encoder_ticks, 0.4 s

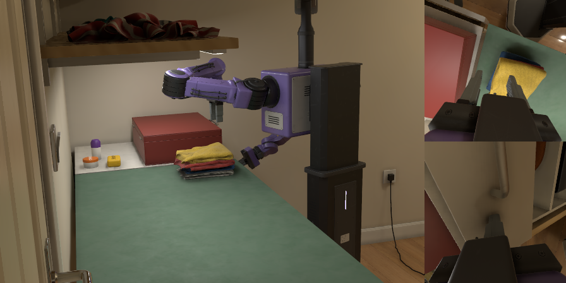R joints 65 28 67 79 33 -15 -50, 516 39 694, 28 85 -45, -14 -43 -89, 0. L joints 118 70 76 134 -38 -112 0, 361 224 983, 0 0 -100, -98 17 0, 51. Torso joints 702. Base. Camera -1545 1453 1398, 82 -52 -22, -54 -84 -4
2793,2363,2809,2946,2425,1880,1483,0,3394,2847,2908,3575,1615,768,2047,51,702,0,0,2048

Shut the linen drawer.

2792,2351,2809,2936,2426,1880,1486,0,3393,2848,2907,3575,1614,768,2046,51,702,0,0,2048
